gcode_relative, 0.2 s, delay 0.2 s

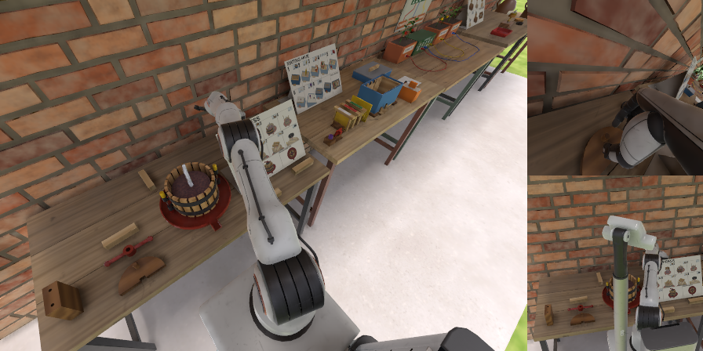R 858 -336 77, 3 3 -100, 55 -84 0, 22, tips 22 35 177, 22 97 178, 9 62 105, -14 57 93, -30 56 84. Base. Camera 3 108 862, 50 -39 -78, -62 -79 0

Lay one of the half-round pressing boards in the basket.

G91 G1 X0.0 Y0.0 Z-11.3 A0.0 B0.0 C0.0 S15.4
M100 (thumb) 0.0 -2.0 1.0
M100 (index) -0.1 1.6 0.9
M100 (middle) -0.4 0.0 2.3
M100 (ring) 0.1 0.5 3.0
M100 (little) 0.1 0.0 3.3
